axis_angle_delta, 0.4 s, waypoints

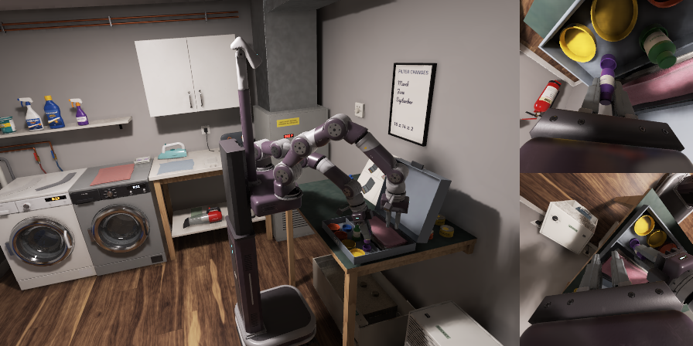R 365 -517 1063, 6 7 -100, -71 70 1, 20. L 346 -397 947, 23 -26 -94, 75 66 0, 24. Base. Camera -395 -1356 1724, 25 90 -37, 95 -30 -8

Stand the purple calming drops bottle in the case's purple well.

right position: 0.0 0.0 0.0
left position: 0.1 0.0 -3.3; gripper: 2.0
base: 0.0 0.0 0.0
